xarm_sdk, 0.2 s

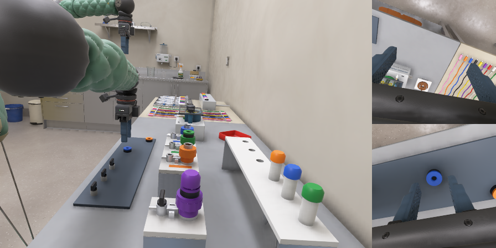R 609 11 64, 0 0 -100, 13 99 0, 43. L 556 416 368, 0 0 -100, 0 100 0, 110. Base. Camera 701 -783 335, 15 95 -26, 99 -13 7
right.set_servo_cartesian([609.2, 10.8, 64.4, -179.8, 0.0, 172.5])
right.set_gripper_position(332)
left.set_servo_cartesian([556.4, 416.1, 367.6, -180.0, -0.1, 180.0])
left.set_gripper_position(850)
base.move(0.0, 0.0, 0.0)

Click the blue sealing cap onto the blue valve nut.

right.set_servo_cartesian([613.7, 9.9, 42.1, -179.8, 0.0, 172.6])
left.set_servo_cartesian([556.6, 416.6, 367.3, -179.9, -0.1, 180.0])
